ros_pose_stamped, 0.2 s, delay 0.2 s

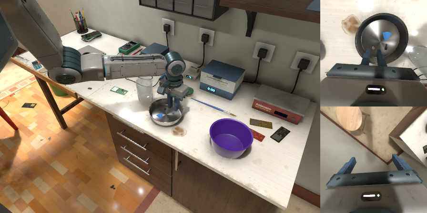R 724 -239 365, 0 0 -100, 0 100 0, 110. L 466 436 54, 0 0 -100, -67 74 0, 20. Camera 324 -224 682, 9 73 -68, 99 -16 -3
right_pose: {position: {x: 0.7242, y: -0.2392, z: 0.3648}, orientation: {x: 0.000, y: -1.000, z: 0.001, w: 0.001}}
right_gripper: {position: 0.1100}
left_pose: {position: {x: 0.4660, y: 0.4359, z: 0.0542}, orientation: {x: 0.360, y: -0.933, z: 0.000, w: 0.001}}
left_gripper: {position: 0.0196}

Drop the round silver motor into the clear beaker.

right_pose: {position: {x: 0.7243, y: -0.2389, z: 0.3648}, orientation: {x: 0.000, y: -1.000, z: 0.001, w: 0.000}}
left_pose: {position: {x: 0.4663, y: 0.4355, z: 0.0356}, orientation: {x: 0.360, y: -0.933, z: 0.000, w: 0.001}}
